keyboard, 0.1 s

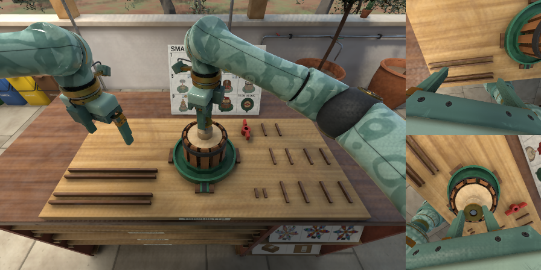R 6 338 363, -1 100 0, 38 0 92, 40. L -245 333 305, 0 100 0, 94 0 -34, 110. Base. Head 0 48. Camera 552, 0 74 67, 100 0 0

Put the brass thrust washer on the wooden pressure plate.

R> f7 x40
